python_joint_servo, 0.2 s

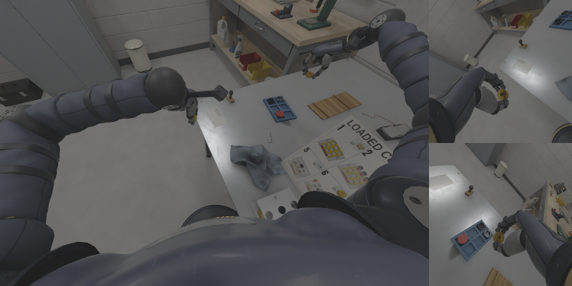R joints 74 67 -61 62 98 -69 -36, 599 -528 983, 0 0 -100, 90 43 0, 23, tips 15 28 125, 24 64 125, 6 66 125, -10 42 56, -22 41 51. L joints 79 22 -76 123 49 -100 80, 452 -4 984, 0 0 -100, -98 18 0, 23, tips 16 -26 124, 24 -64 125, 7 -64 125, -10 -43 56, -22 -42 51. Torso joints 660. Base. Camera 117 -15 1356, 51 -10 -86, -19 -98 0
right.servo_j([1.288, 1.177, -1.057, 1.086, 1.718, -1.199, -0.620])
right.gripper.move(0.023)
right.move_thumb(0.015, 0.028, 0.125)
right.move_index(0.024, 0.064, 0.125)
right.move_middle(0.006, 0.066, 0.125)
right.move_ring(-0.010, 0.042, 0.056)
right.move_little(-0.022, 0.041, 0.051)
left.servo_j([1.382, 0.389, -1.323, 2.139, 0.861, -1.744, 1.398])
left.gripper.move(0.023)
left.move_thumb(0.016, -0.026, 0.124)
left.move_index(0.024, -0.064, 0.125)
left.move_middle(0.007, -0.064, 0.125)
left.move_ring(-0.010, -0.043, 0.056)
left.move_little(-0.022, -0.042, 0.051)
torso.move(0.660)
base.move(0.000, 0.000, 0.000)

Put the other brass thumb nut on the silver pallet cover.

right.servo_j([1.290, 1.179, -1.058, 1.095, 1.714, -1.198, -0.613])
right.gripper.move(0.008)
right.move_thumb(0.016, 0.039, 0.122)
right.move_index(0.023, 0.059, 0.124)
right.move_middle(0.006, 0.061, 0.123)
right.move_little(-0.021, 0.041, 0.052)
left.servo_j([1.381, 0.394, -1.321, 2.143, 0.862, -1.742, 1.398])
left.gripper.move(0.008)
left.move_thumb(0.016, -0.039, 0.121)
left.move_index(0.023, -0.060, 0.124)
left.move_middle(0.006, -0.057, 0.122)
left.move_ring(-0.011, -0.043, 0.056)
left.move_little(-0.021, -0.042, 0.051)
base.move(-0.058, 0.003, -0.125)
